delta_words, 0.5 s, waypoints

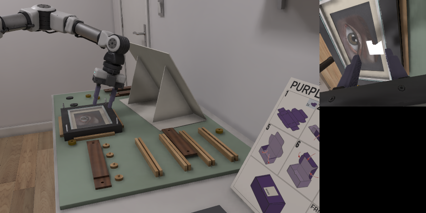R -226 370 1158, -32 94 -10, 89 34 29, 46. Base. Camera 456, -1 32 95, 100 4 0

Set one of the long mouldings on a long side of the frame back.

R right 12 down 12 near 203 tipaway 5 cw 1 tipright 14 open 14 B500500500
